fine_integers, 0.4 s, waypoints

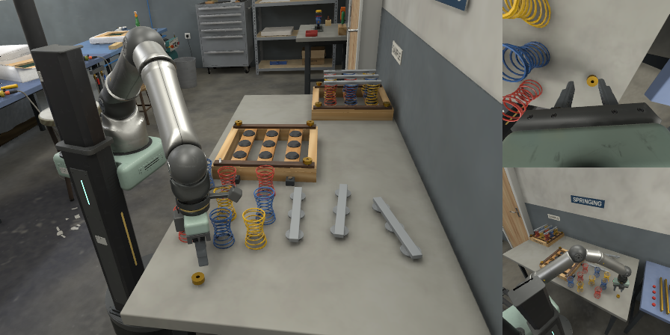R -325 -518 74, 1 0 -100, -82 -58 -1, 46. Base. Camera -841 -911 628, 79 39 -48, 41 -91 -6
-32540,-51849,7378,-27816,14435,-71,4578,0,0,0

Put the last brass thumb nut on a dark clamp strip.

-34711,-51422,3360,-29028,12037,36,4578,25,2,1
